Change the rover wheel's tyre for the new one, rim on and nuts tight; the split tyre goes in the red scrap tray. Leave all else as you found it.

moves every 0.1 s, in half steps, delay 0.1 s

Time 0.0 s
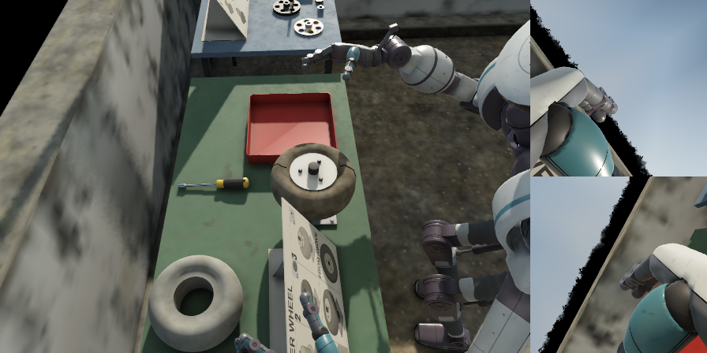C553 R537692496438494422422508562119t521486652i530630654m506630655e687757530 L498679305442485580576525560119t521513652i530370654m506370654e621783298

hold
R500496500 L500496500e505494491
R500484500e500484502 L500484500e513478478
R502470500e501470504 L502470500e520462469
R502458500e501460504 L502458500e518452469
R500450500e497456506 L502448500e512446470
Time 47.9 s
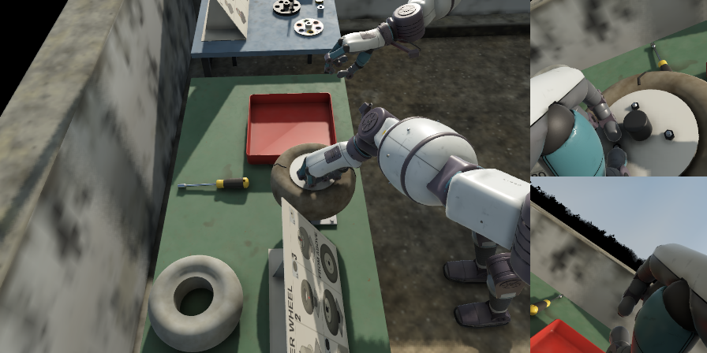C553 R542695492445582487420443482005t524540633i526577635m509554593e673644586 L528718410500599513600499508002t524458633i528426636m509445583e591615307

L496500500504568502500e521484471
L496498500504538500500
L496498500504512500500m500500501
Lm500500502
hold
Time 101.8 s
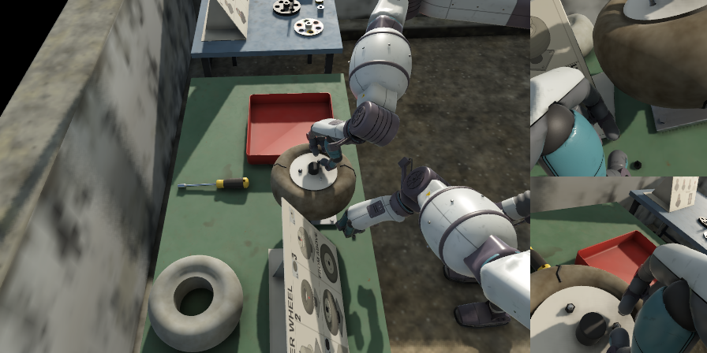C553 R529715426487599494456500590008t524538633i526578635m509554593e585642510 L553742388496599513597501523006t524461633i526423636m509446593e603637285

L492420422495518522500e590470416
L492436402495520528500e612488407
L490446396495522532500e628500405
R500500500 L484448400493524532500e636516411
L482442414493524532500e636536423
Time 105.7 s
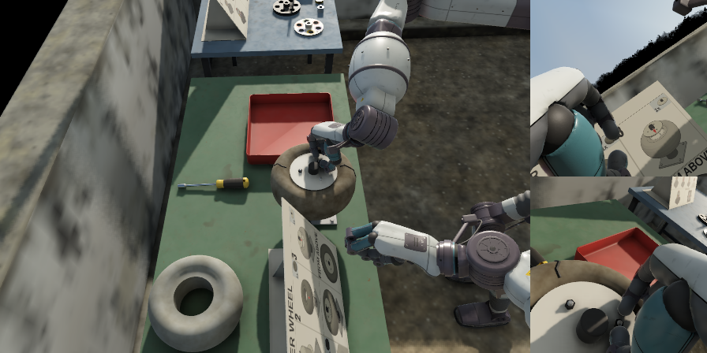C553 R529718426487599494460500592005t524540633i526577635m509554593e586644510 L541696346445583515580556478006t524461633i526423636m509445593e664638246

R500500494500556498500t500508497i501493497e480442436
R500498494502554498500m500500496e482444434
R502498498502534498500t501505498i501495498m500500496e489466456
R500498500500512500500t501505499m500500496
R500498502500502500500t501503499i501496499m500500496
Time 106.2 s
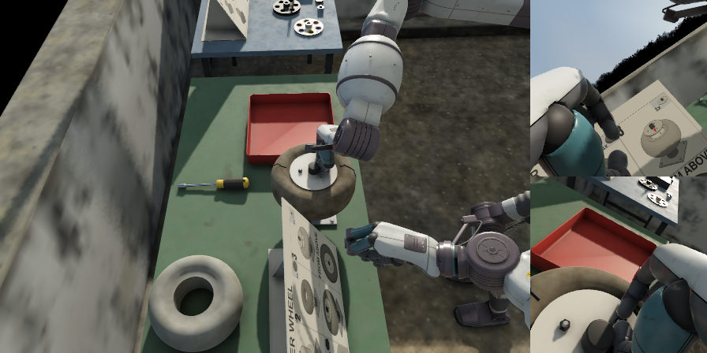C553 R529718426486599500499500600000t524546631i527572633m509554587e581634497 L541696346446583515580556478006t524461633i526423636m509445593e664638246

Rt500503500i500497500m500500496
Rt500505498i500496499m500500496
Rt501511495i501492496m500501497e500490496
Rt503516491i503486492m500501498e500482494
Rm500501498e500480494
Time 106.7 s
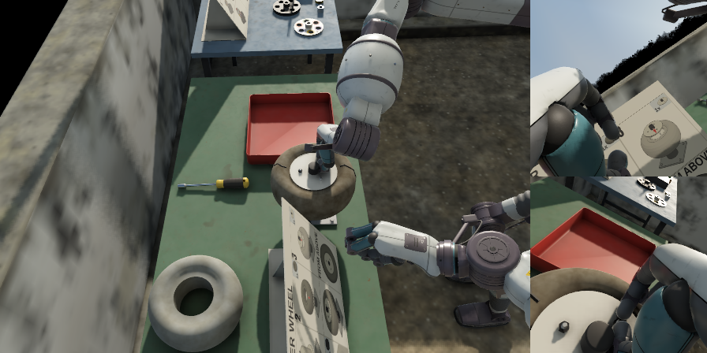C553 R529718426486599500499500600000t524546632i527571634m509555581e581632496 L541695346445582515580557478006t524461633i526423636m509445593e664638246

Rt503518491i503484492e500480494
Rt502518491m500500498
R496502500500498500500
Ri503484491
hold
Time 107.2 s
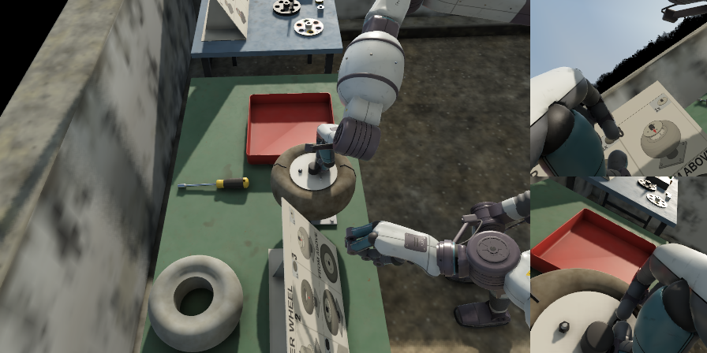C553 R529717426485599500499500600000t523546633i527571635m509556579e581628495 L541695346445583515580556478006t524461633i526423636m509445593e664639246

hold
R500504502500492498500
R498504504500458498500e509482528
R496504506498422500500
R496504506498404500500
R494504506498398500500
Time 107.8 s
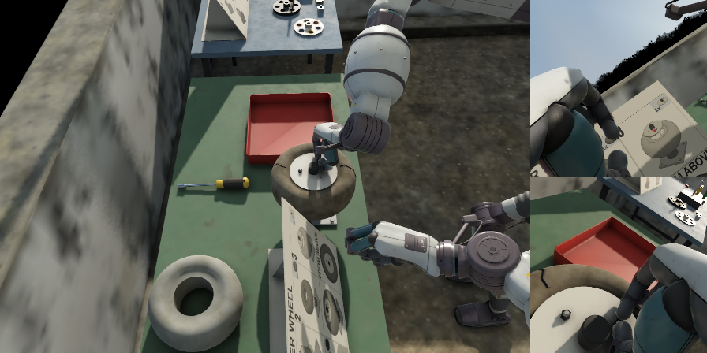C553 R529717426487599496469500595000t523547633i527571635m509556579e584625502 L541695346445582515580557478006t524461633i526423636m509445593e664638246

R494504504498396500500e542482599
R494504502498396500500
R492504500498396500500e550496597
R492504500496400500500e548494583
R494504498496410502500e537494561
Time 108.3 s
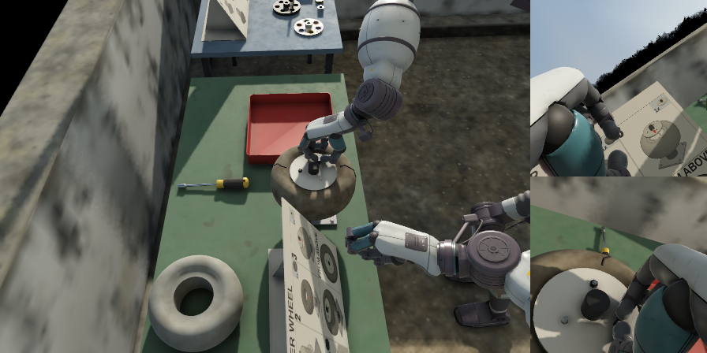C553 R528717427495599488407500537000t523546633i527571635m509556579e595621527 L541695346445582515580557478006t524461633i526423636m509445593e664638247

R494504496498420500500
R496504496498434500500e516486520
R496504496496464500500
R498504496496488500500
hold
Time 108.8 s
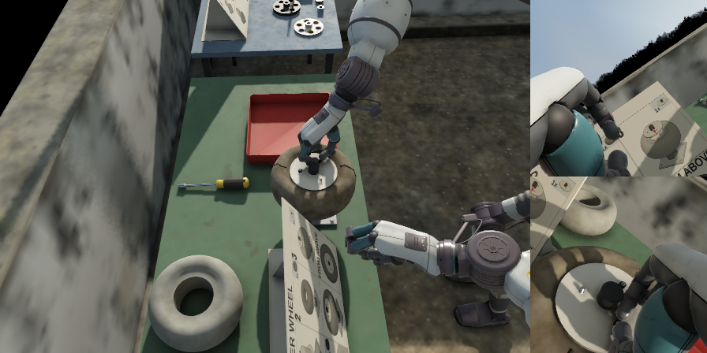C553 R527717427505599488407500464000t523546633i527570635m509556579e601617536 L541695346445582515580557478006t524461633i526423636m509445593e664638247

hold
R500504498t503512494i502490494
R500502500500502500500t501503499i501497499
Rt500499500i500501500
R502504500500506500500
